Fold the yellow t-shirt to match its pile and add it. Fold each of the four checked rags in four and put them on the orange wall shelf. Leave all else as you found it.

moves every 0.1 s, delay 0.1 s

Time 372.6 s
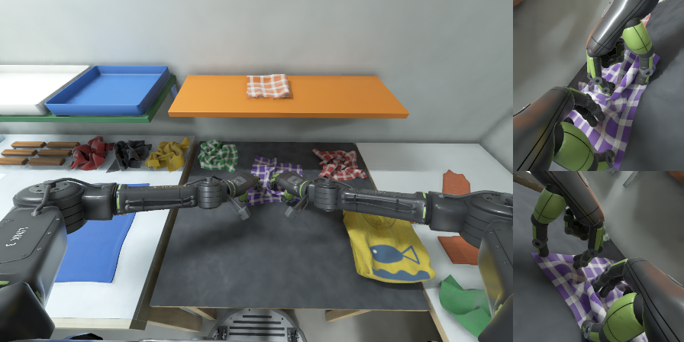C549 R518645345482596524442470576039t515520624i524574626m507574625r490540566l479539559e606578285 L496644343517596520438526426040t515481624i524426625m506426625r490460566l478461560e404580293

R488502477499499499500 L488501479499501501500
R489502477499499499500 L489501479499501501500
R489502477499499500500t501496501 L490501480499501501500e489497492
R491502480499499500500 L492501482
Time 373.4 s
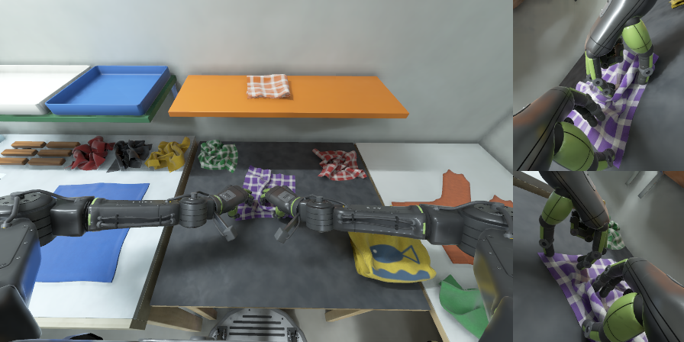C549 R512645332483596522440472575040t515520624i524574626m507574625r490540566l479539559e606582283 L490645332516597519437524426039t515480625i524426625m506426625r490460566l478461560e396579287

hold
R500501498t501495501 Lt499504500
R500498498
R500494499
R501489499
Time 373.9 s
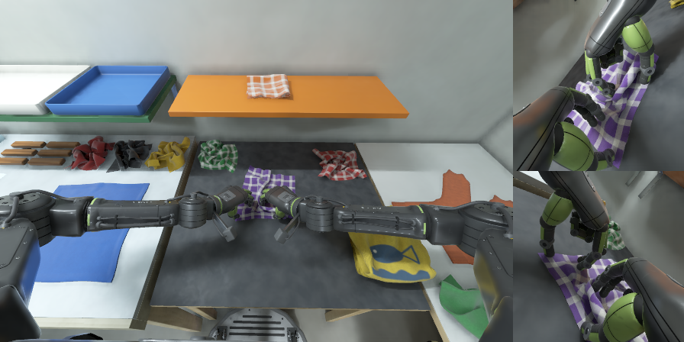C549 R512644332483596522440472575044t516516625i524574626m507574625r490540566l479539559e606582283 L490645332516597518437524426039t515480624i524426625m506426625r490460566l478461560e396579287

R502485499t499502500
R507486499501499500500t499504500
R513489498501498501500
R521491497501498501500
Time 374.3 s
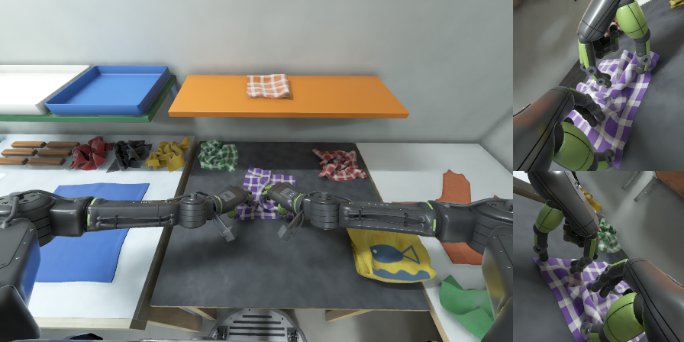C549 R516638331482596522439471574041t515518625i524574626m507574625r490540566l479539559e610578281 L490645332516597518437524426039t515480624i524426625m506426625r490460566l478461560e396579287

R529492497502498501500t500501499e522484483
R529495496 Lt500504500
R524497497501499501500
R513499498
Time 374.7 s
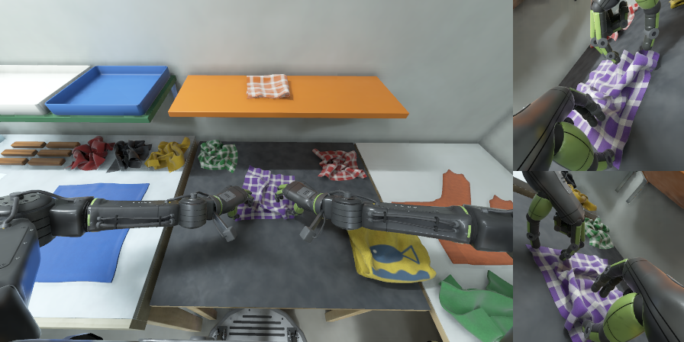C549 R527637330480595524438469572040t515519624i524574626m507574625r490540566l479539559e618573274 L490645332516597519437524426040t515481624i524426625m506426625r490460566l478461560e396579287

R504499499 Lt500504501
hold
hold
hold
hold
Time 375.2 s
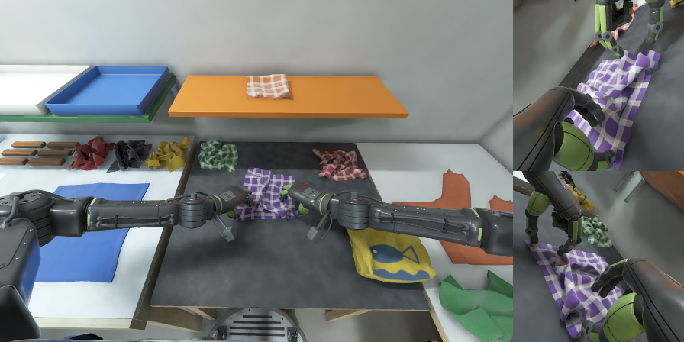C549 R527637330480595524438469572040t515519624i524574626m507574625r490540566l479539559e619573273 L490645332516597519437524426040t515481625i524426625m506426625r490460566l478461560e396579287

hold
R500500499 Lt500503500
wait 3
R498498498 L495501497
R495498496 L490501494
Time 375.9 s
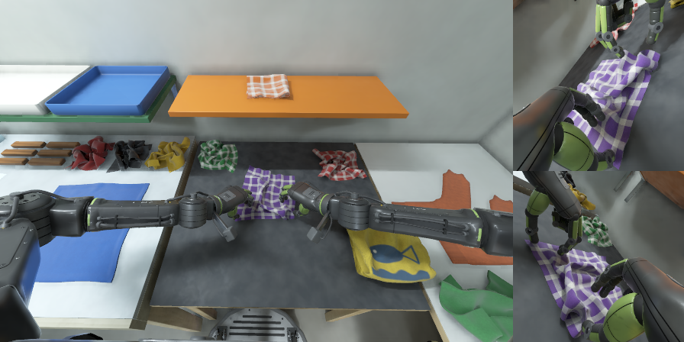C549 R527637330480595524438469572040t515519624i524574626m507574625r490540566l479539559e619573273 L489645331516597518437524426040t515481624i524426625m506426625r490460566l478461560e396579286

R492498493 L485501490
R490497491 L481501487500501500500
R490497490 L479501486
R490498490 L479501486500500500500
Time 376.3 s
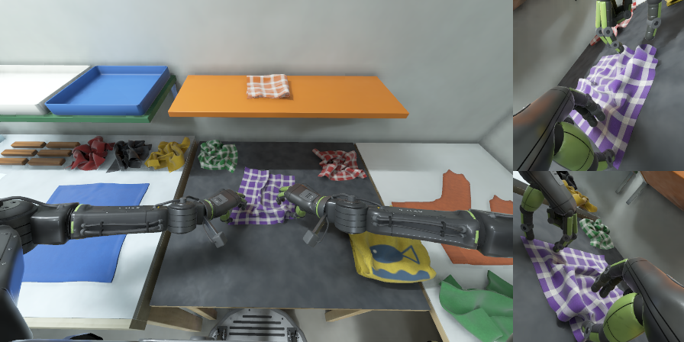C549 R524636327480595524438469572040t515519624i524574626m507574625r490540566l479539559e618574274 L482645327516597518436524427040t515481624i524426625m506426625r490460566l478461560e390578281

R490498491 L479501486
R490497492 L479501487
R489497491 L479501487
R490498491 L479501486
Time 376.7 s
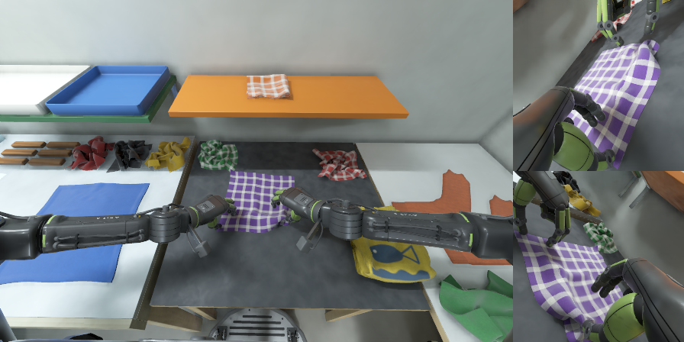C549 R519636323480595524438469572040t515519624i524574626m507574625r490540566l479539559e616577275 L473645321516597518436524427040t515481624i524426625m506426625r490460566l478461560e383576273

R490498491 L479501486
R490498490 L479501486
R490498490 L480501486
R491498491 L480501487
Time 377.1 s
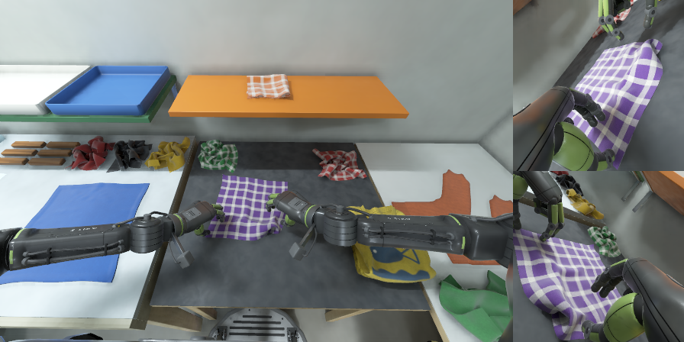C549 R515635320480595524438469572040t515519624i524574626m507574625r490540566l479539559e614579276 L465645316516597519436524427039t515480624i524426625m506426625r490460566l478461560e377573265

R492498493 L484501489
R495498495 L488501492
R497499497 L493501495
Lt499504501
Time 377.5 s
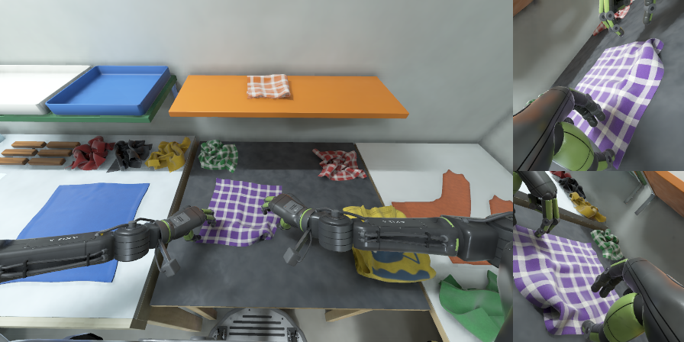C549 R513635318480595524438469572040t515519624i524574626m507574625r490540566l479539559e613581277 L460645313516597518436524427039t515480624i524426625m506426625r490460566l478461560e375570260

hold
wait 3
R501499499
Lt500505500
hold
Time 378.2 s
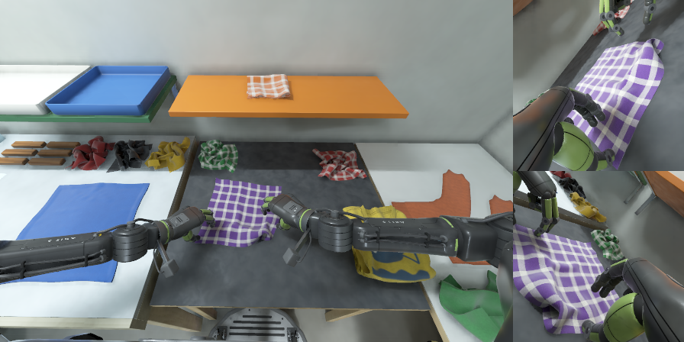C549 R513635318480595524438469572040t515519624i524574626m507574625r490540566l479539559e613581277 L460645313516597518436524427039t515480624i524426625m506426625r490460566l478461560e374570259

hold
R500499501497500498500e497491509
R499499502494500495500
R498499504490500492500
R498500504487500489500
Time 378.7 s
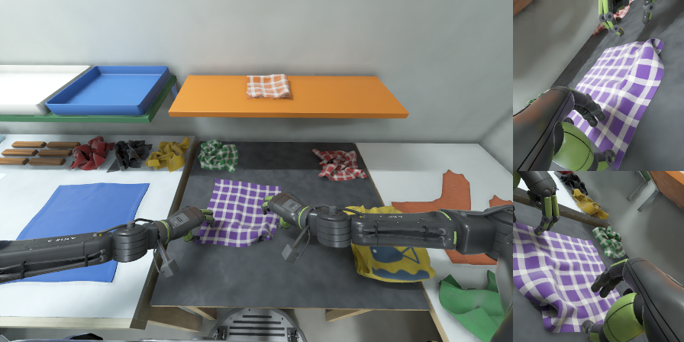C549 R513635319487598516436480574040t515519624i524574626m507574625r490540566l479539559e610576283 L460645313516597518436524427040t515481624i524426625m506426625r490460566l478461560e374570260

R498500505487499488500
R498501504487499488500
R498501504486500489500
R499502503486500489500
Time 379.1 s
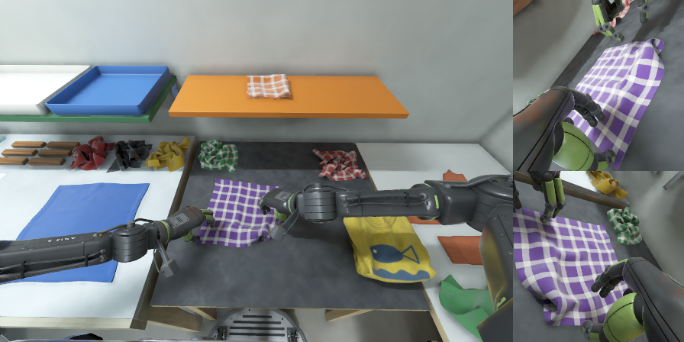C549 R513636320502600499434503575040t515519624i524574626m507574625r490540566l479539559e602568293 L460645313516597518436524427040t515481624i524426625m506426625r490460566l478461560e375570259

R499503503486500489500 Lt499504501
R498504502487500489500
R498505501488500490500e476491515
R498507500490500491500 Le500498503
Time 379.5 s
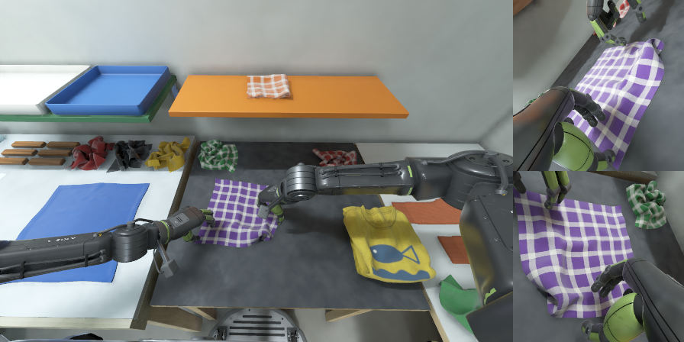C549 R513638321520595477438531572040t515519624i524574626m507574625r490540566l479539559e592563300 L460645313516597518436524427040t515481625i524426625m506426625r490460566l478461560e375570259

R500509501494500495500 Lt499504500
R500512500
R501511499
R501509499
